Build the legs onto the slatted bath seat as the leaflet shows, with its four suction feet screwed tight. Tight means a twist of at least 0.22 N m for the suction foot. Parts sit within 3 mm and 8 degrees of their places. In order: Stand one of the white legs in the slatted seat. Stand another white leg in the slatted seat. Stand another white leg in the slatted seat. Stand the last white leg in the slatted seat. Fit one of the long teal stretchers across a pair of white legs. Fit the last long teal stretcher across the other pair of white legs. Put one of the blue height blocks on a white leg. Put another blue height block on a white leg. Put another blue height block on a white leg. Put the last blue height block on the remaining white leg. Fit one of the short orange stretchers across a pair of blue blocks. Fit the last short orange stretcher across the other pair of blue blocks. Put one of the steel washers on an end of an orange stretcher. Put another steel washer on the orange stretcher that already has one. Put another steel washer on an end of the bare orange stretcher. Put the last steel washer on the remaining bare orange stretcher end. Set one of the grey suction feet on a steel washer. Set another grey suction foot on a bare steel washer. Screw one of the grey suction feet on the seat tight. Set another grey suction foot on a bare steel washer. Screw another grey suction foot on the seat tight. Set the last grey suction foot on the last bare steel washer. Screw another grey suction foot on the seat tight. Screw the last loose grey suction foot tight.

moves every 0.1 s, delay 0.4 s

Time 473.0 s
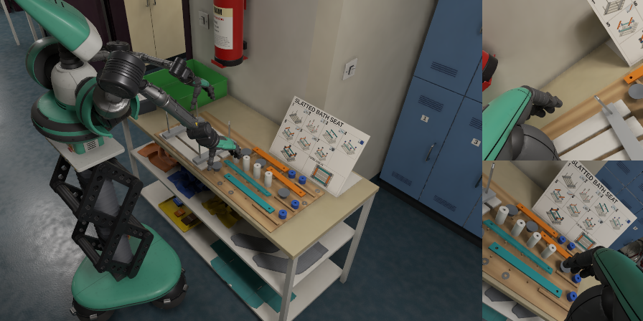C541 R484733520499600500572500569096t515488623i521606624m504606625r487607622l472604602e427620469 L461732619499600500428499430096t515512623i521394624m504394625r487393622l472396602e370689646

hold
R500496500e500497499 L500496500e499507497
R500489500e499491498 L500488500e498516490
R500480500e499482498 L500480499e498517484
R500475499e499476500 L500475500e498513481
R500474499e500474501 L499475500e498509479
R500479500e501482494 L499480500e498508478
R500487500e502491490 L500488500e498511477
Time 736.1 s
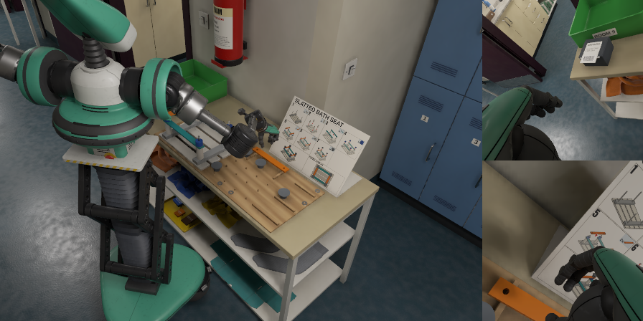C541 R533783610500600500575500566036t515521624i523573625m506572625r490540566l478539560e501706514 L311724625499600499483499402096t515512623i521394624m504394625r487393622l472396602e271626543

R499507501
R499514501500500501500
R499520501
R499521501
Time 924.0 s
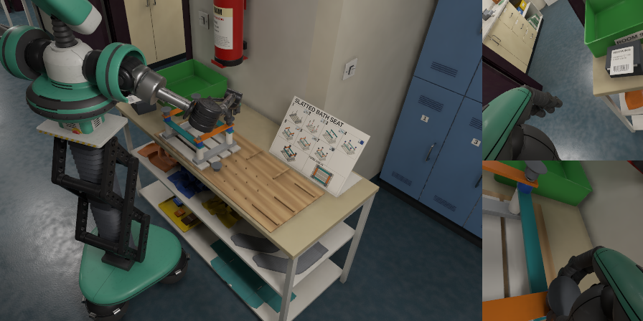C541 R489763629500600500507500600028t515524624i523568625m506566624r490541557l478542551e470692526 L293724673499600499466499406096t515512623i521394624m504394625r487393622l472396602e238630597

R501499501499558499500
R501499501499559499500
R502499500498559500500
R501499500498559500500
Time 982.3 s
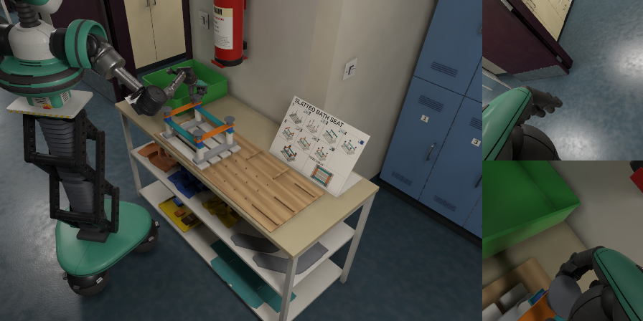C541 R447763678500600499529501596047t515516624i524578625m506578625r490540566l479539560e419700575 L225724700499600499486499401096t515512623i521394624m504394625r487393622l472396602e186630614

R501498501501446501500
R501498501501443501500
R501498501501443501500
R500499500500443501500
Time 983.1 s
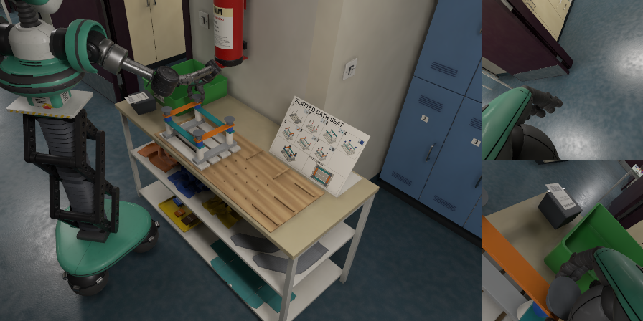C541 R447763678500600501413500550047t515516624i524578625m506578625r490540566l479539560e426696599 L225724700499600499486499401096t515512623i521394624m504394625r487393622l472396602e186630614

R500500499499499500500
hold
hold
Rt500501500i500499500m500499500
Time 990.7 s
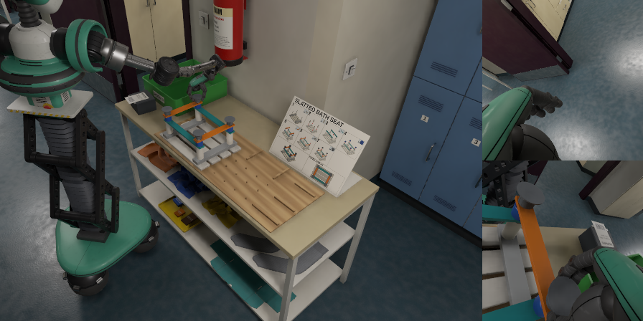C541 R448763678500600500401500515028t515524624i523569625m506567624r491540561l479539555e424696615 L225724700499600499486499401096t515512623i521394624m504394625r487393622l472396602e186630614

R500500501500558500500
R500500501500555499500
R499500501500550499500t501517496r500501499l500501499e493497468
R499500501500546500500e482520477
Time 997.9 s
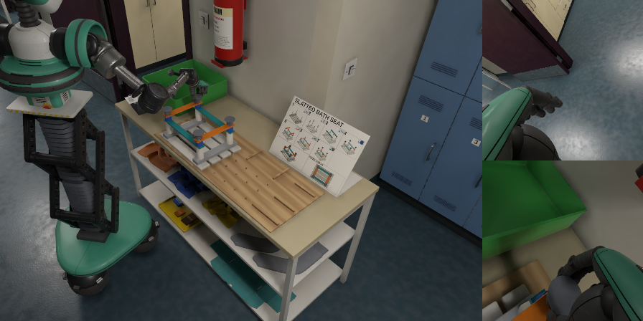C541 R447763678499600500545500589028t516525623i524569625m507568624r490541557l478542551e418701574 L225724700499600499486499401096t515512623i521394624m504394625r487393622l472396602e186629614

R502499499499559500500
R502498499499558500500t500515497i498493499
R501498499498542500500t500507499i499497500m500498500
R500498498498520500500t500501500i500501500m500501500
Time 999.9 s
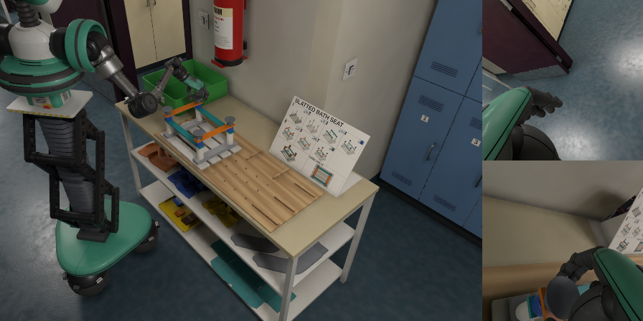C541 R448763678500600500599500511046t515516624i523578625m507577625r490541565l478539559e401722594 L225724700499600499486499401096t515512623i521394624m504394625r487393622l472396602e186630614

R499499500501448501500
R500499500501451501500
R501500500501454501500e523469508
R501499501501456501500
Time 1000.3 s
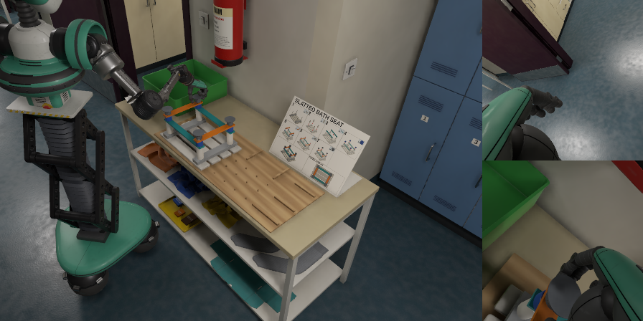C541 R448763678500600499558501581046t515516624i523578625m507577625r490540566l478540559e414707576 L225724700499600499486499401096t515512623i521394624m504394625r487393622l472396602e186630614

R501499501501456501500
R501499501501452501500
R500498500501449501500
R500498501501447501500
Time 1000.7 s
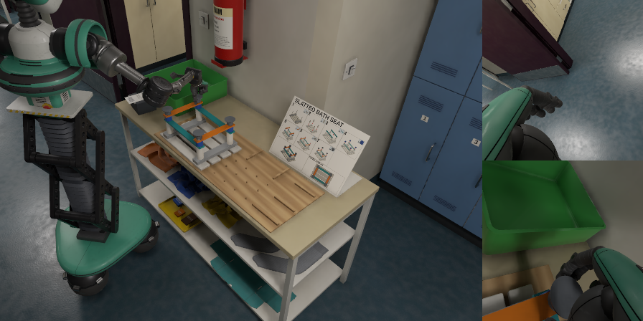C541 R447764678500600499504501600046t515516624i523578625m507577625r490540566l478540559e422695576 L225724700499600499486499401096t515512623i521394624m504394625r487393622l472396602e186630614

R501499500500447501500
R500499500500447501500
R500499500500447500500
R499499500500447500500
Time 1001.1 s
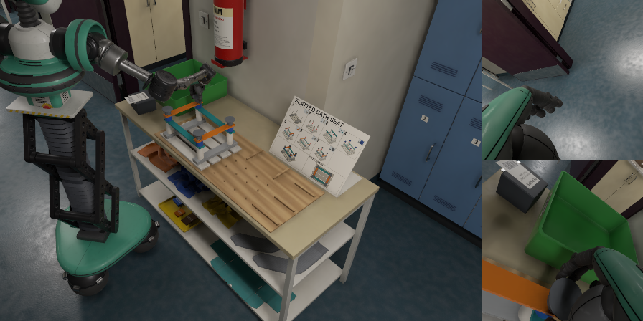C541 R448763678500600500433500574046t515516624i523578625m507577625r490540566l478540559e426696593 L225724700499600499486499401096t515512623i521394624m504394625r487393622l472396602e186630614

R499498500499450500500
R499498500498467500500
R500498500
R500499499499498499500
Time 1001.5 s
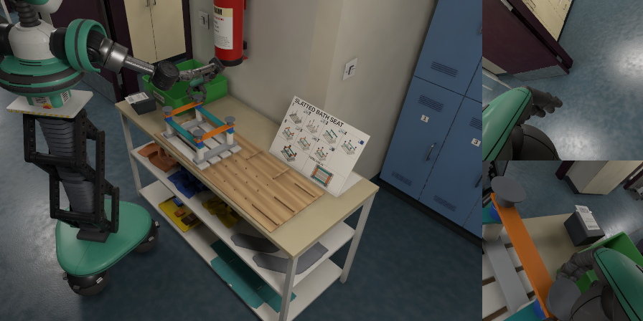C541 R448764678500600502400500509046t515516624i523578625m507577625r490540566l478540559e424696616 L225724700499600499486499401096t515512623i521394624m504394625r487393622l472396602e186630614

R500500499
hold
hold
R501500501
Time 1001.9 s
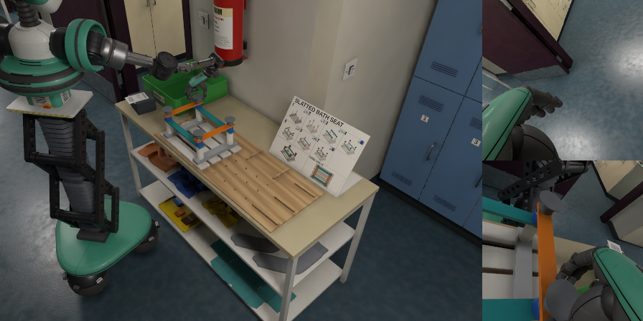C541 R448763678500600500402500481047t515516624i523578625m507577625r490540566l478540559e421694626 L225724700499600499486499401096t515512623i521394624m504394625r487393622l472396602e186630614

R502500501t500503500i500498500m500498500
Rt500508500i500492500m500492500
Rt500512500i500489500m500489500
Rt500507500i500492500m500493500
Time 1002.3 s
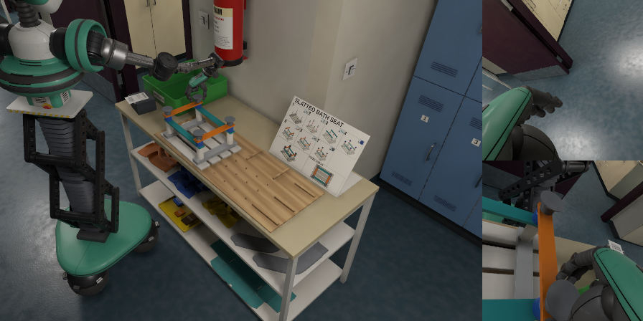C541 R448763678500600500402500481047t515516624i523578625m507577625r490540566l478540559e421694625 L225724700499600499486499401096t515512623i521394624m504394625r487393622l472396602e186630614

Rt500503499i500503500m500503500
R499499500t501509498i500501500m499501499r500500498l501500498
Rt502517496i499496499m499497498r500500497
Rt502517496r500500497l501500497
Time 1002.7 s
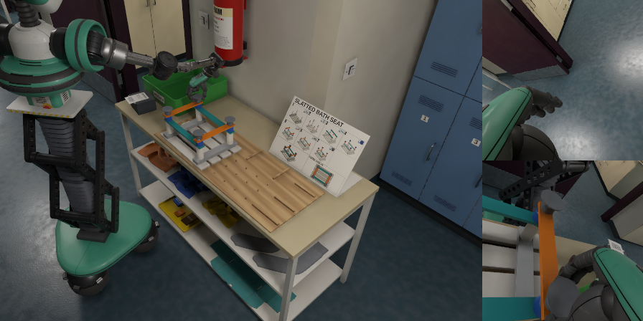C541 R449763678500600500402500481032t515522625i523569625m507568625r490540566l478540559e421693627 L225724700499600499486499401096t515512623i521394624m504394625r487393622l472396602e186630614

Rt502520495i499491498m500493498r500500497
Rr500500497l500500498
R498498500500503500500m500494499r500500497l500500498
R498499500500521500500r500500497l500501498
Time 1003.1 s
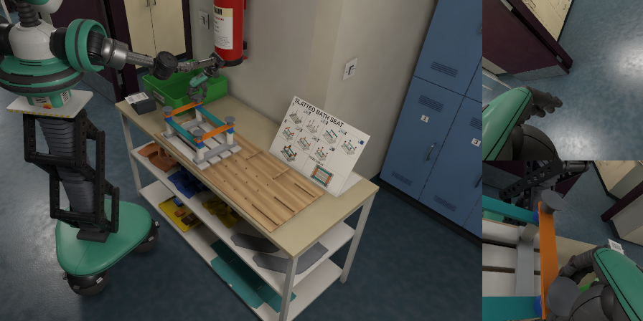C541 R449763678500600500402500481030t515524624i523570625m506568624r490540564l479540557e421693627 L225724700499600499486499401096t515512623i521394624m504394625r487393622l472396602e186630614

R498499500500540499500r500500497l500501498
R499499500501551499500l500501498
R499499500501554499500
R499498500501555500500r500501499l500501498e509497434
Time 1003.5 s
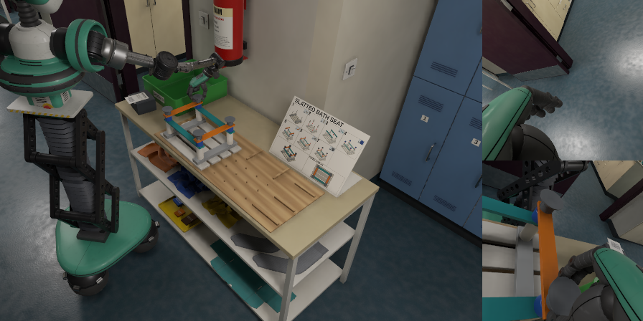C541 R449764678500600500401500485028t515525624i523568624m506567624r490540560l479540554e421693627 L225724700499600499486499401096t515512623i521394624m504394625r487393622l472396602e186630614

R499499501500555500500
R500499501500555500500
R500498502501551500500t501517496m500494498r499501499
R500498502501533499500
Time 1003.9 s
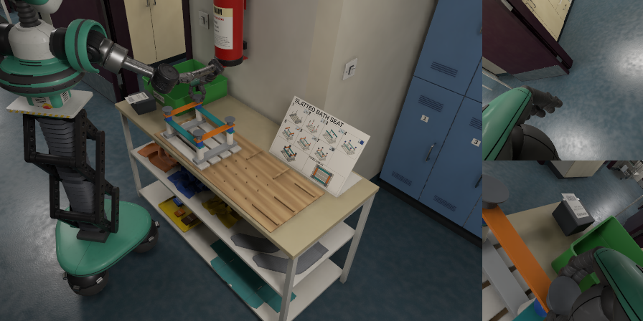C541 R449763678500600500414501552028t515525623i523568624m506567624r491540558l479541552e425697606 L225724699499600499486499401096t515512623i521394624m504394625r487393622l472396602e186630614

R500498502
Rr500502499
R501498502500500500500
R501498502500503500500
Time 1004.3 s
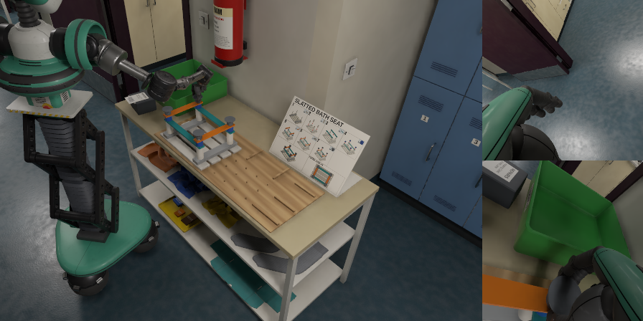C541 R448763678499600500470500595028t515525623i524569625m506567624r490541557l478542551e426693584 L225724700499600499486499401096t515512623i521394624m504394625r487393622l472396602e186630614

R501499501499516500500
R501499501499527500500
R501498502500522500500
hold
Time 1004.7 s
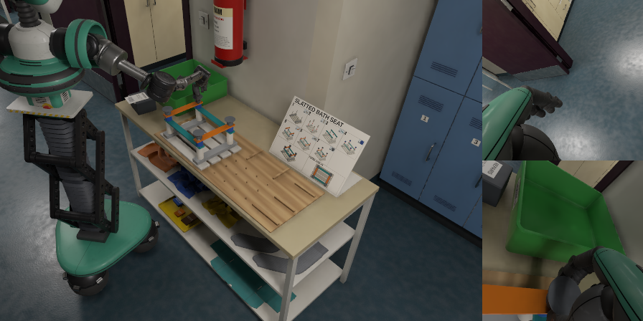C541 R448763678500600501476499597028t515525624i524569625m506567624r490543556l478542551e425692581 L225724700499600499486499401096t515512623i521394624m504394625r487393622l472396602e186630614

hold
hold
R501499501499517500500e492513495
R501499501499534500500e484525491
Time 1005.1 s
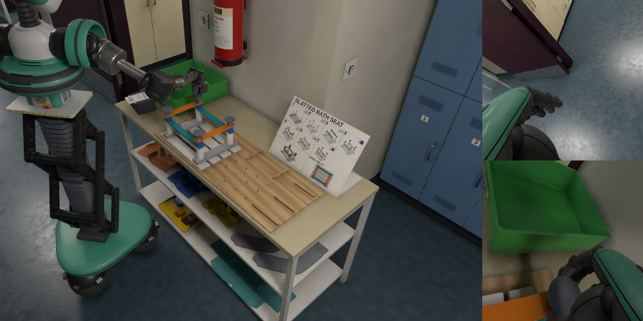C541 R448763678500600501503499600028t515525624i524569625m506567624r490543556l478542551e425690577 L225724700499600499486499401096t515512623i521394624m504394625r487393622l472396602e186630614

R501499501499545500500
R502499501499549500500
R502499501500540499500
R502498501500521499500
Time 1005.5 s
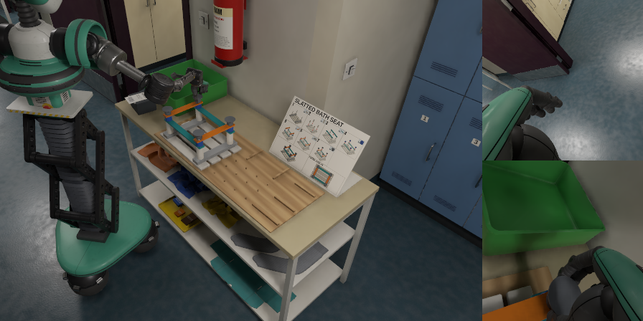C541 R448763678499600501524500597028t515525624i524569625m506567624r490543556l478542551e422695575 L225724700499600499486499401096t515512623i521394624m504394625r487393622l472396602e186630614

hold
hold
R502499499499503500500t505517496m500493497
R502499499499513500500
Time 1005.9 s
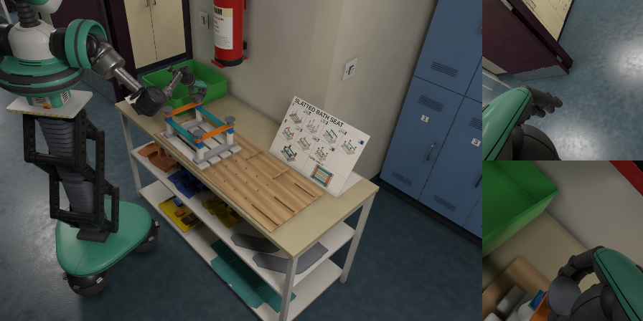C541 R448763678500600502567499574028t513525623i524569625m506567624r490543556l478542551e415706575 L225724700499600499486499401096t515512623i521394624m504394625r487393622l472396602e186630614

R501499500499523501500
R501499500499519501500
hold
R501498499499502500500
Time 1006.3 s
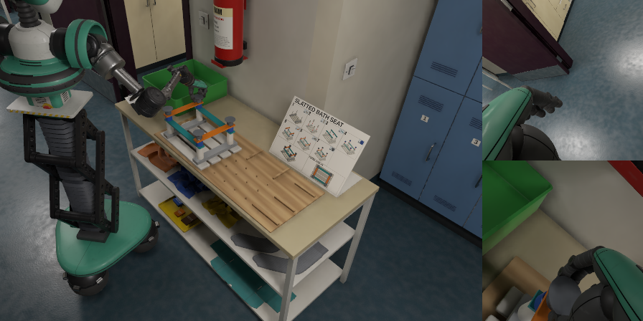C541 R448763678500600502571499571028t514525623i524569625m506567624r490543556l478542551e414707576 L225724700499600499486499401096t515512623i521394624m504394625r487393622l472396602e186630614

hold
hold
R501499499500513500500
R501499499500524500500
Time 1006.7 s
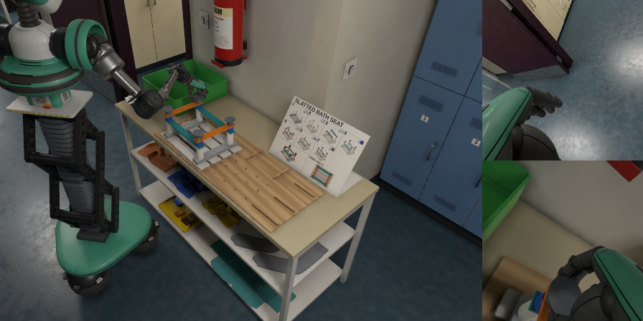C541 R448763678500600501583499555028t514526623i524569625m506567624r490543556l478542551e411712580 L225724700499600499486499401096t515512623i521394624m504394625r487393622l472396602e186630614

R500498499499520501500
hold
Rt506517496
R501498498500501500500
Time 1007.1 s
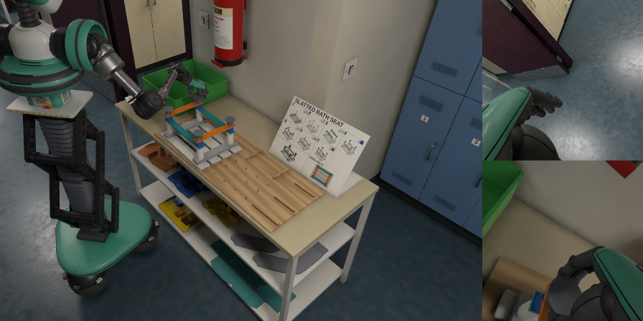C541 R449763678500600502589499546028t514526623i524569625m506567624r490543556l478542551e410713581 L225724700499600499486499401096t515512623i521394624m504394625r487393622l472396602e186630614

hold
hold
R500499498500503500500
R500499498500513501500t507517496
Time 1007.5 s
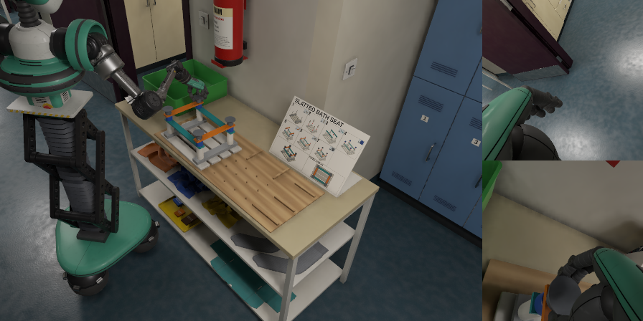C541 R449763678500600501594500535028t513526623i524569625m506568624r490543556l478542551e408716584 L225724700499600499486499401096t515512623i521394624m504394625r487393622l472396602e186630614

R500499498499522501500
R500499498499519501500
hold
R500498498
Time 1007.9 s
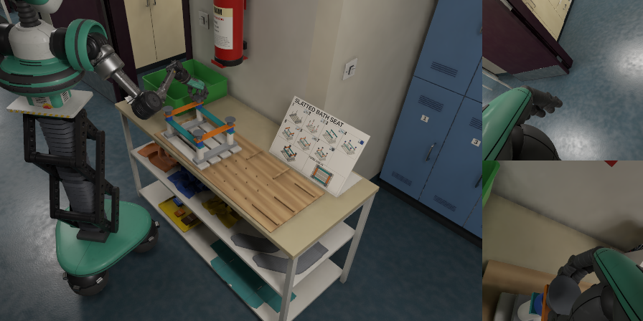C541 R449763678501600502595499533027t514526623i524569625m506568624r490543556l478542551e408716584 L225724700499600499486499401096t515512623i521394624m504394625r487393622l472396602e186630614

hold
R500499498500503500500
R500499498500514500500
R500499498500523501500
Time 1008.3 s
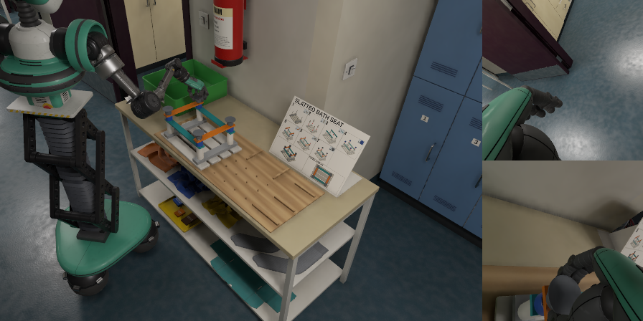C541 R449763678500600501599500514028t514526623i525569625m506568624r490543556l478542551e405719590 L225724700499600499486499401096t515512623i521394624m504394625r487393622l472396602e186630614

R500498498500519501500
R500499498499510500500
Rt509517496i497491498m500492497
R500498497
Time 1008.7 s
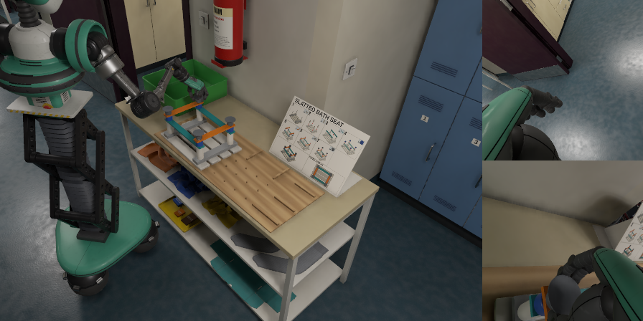C541 R449763678500600502600500498027t514526623i525570625m506568624r490543556l478542551e403721594 L225724700499600499486499401096t515512623i521394624m504394625r487393622l472396602e186630614

R500498497500501501500t507513497i498493499m500494498
Rt502504499i499497499m499498499
Rt499500500i500501500m500501500
Rt499499500m500502500
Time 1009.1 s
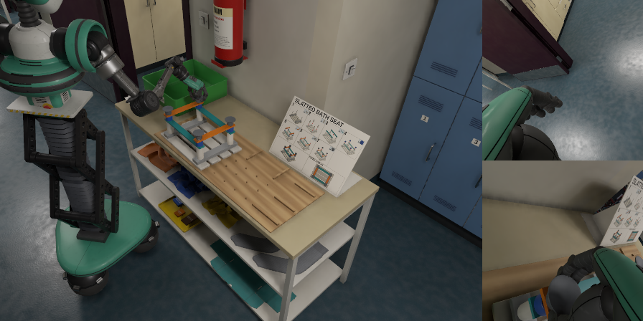C541 R449763678501600501600499491027t514526623i525570625m507568624r490543556l478542551e402722597 L225724700499600499486499401096t515512623i521394624m504394625r487393622l472396602e186630614

Rt499499500i500501500m500503500
Rt499499500i500501500m500503500
Rt500495500i499505500m500506501r500499501l500499501
Rt501487500i499512500m500512501r500497503
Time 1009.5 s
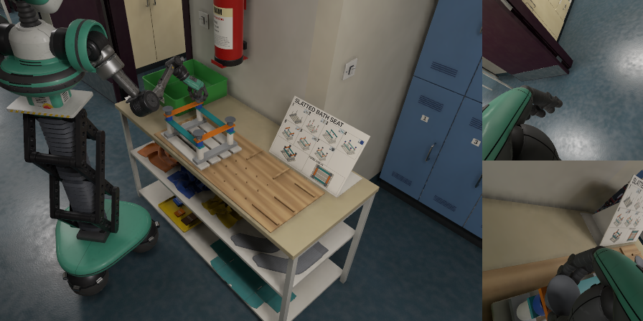C541 R449763678501600501600500490032t514523624i526572625m506569624r490543556l478542551e402722596 L225724700499600499486499401096t515512623i521394624m504394625r487393622l472396602e186630614

Rt502485500i498514500m500513501r500498506l501498505
Rt501490500i499508500r500499504l501499504
Rt501496500r500500503l501498504
Rr500500502l500499504
